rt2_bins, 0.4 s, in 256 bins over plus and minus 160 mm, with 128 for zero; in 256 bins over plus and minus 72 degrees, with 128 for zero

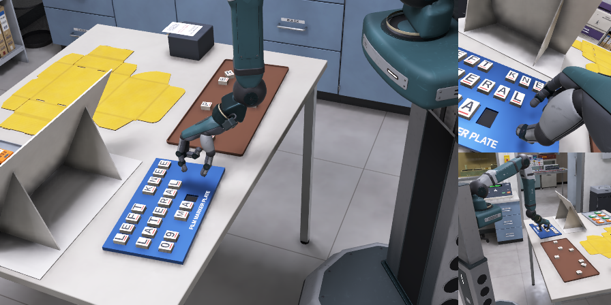R 552 -57 49, 21 30 -93, 81 -59 0, 21, tips 15 22 124, 16 72 125, 6 43 73. Base. Camera 689 1050 937, -16 -78 -61, -97 23 -5

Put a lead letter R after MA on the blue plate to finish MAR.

0 96 54 128 126 129 109 199 128 128 128 128 128 128 128 128 128 128 128 128
